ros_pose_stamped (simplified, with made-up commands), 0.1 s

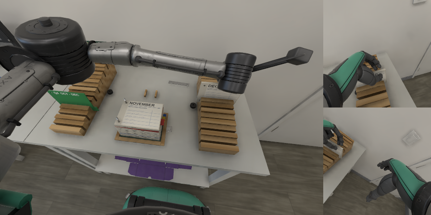R 404 -404 258, 1 1 -100, 100 0 1, 96, tips 15 -12 123, 21 106 124, 4 106 125, -13 107 122, -28 104 102. L 498 -193 153, 17 -47 -86, -98 -9 -15, 18, tips 15 -30 124, 24 -63 125, 6 -63 125, -10 -40 66, -22 -39 59. Base. Head 8 45. Camera 143 11 464, 59 10 -80, 14 -99 -2
right_pose: {position: {x: 0.4040, y: -0.4039, z: 0.2579}, orientation: {x: -0.705, y: -0.709, z: -0.008, w: 0.001}}
right_gripper: {position: 0.0960}
right_thumb: {thumb_x: 0.0150, thumb_y: -0.0120, thumb_z: 0.1231}
right_index: {index_x: 0.0211, index_y: 0.1056, index_z: 0.1242}
right_middle: {middle_x: 0.0040, middle_y: 0.1063, middle_z: 0.1253}
right_ring: {ring_x: -0.0125, ring_y: 0.1067, ring_z: 0.1216}
right_little: {little_x: -0.0281, little_y: 0.1044, little_z: 0.1022}
left_pose: {position: {x: 0.4976, y: -0.1932, z: 0.1533}, orientation: {x: 0.698, y: -0.666, z: 0.235, w: 0.115}}
left_gripper: {position: 0.0175}
left_thumb: {thumb_x: 0.0154, thumb_y: -0.0303, thumb_z: 0.1240}
left_index: {index_x: 0.0241, index_y: -0.0627, index_z: 0.1252}
left_middle: {middle_x: 0.0061, middle_y: -0.0631, middle_z: 0.1251}
left_ring: {ring_x: -0.0097, ring_y: -0.0399, ring_z: 0.0657}
left_little: {little_x: -0.0216, little_y: -0.0390, little_z: 0.0593}
base: {forward: 0.0000, left: 0.0000, turn_left: 0.000}
head: {pan: 0.139, tilt: 0.785}

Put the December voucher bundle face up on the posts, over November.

right_thumb: {thumb_x: 0.0149, thumb_y: -0.0120, thumb_z: 0.1231}
left_pose: {position: {x: 0.4978, y: -0.1934, z: 0.1429}, orientation: {x: 0.698, y: -0.666, z: 0.235, w: 0.115}}
left_gripper: {position: 0.0171}
left_thumb: {thumb_x: 0.0154, thumb_y: -0.0302, thumb_z: 0.1240}
left_ring: {ring_x: -0.0098, ring_y: -0.0403, ring_z: 0.0655}
left_little: {little_x: -0.0216, little_y: -0.0394, little_z: 0.0590}
base: {forward: 0.0002, left: 0.0002, turn_left: 0.000}
head: {pan: 0.140, tilt: 0.784}
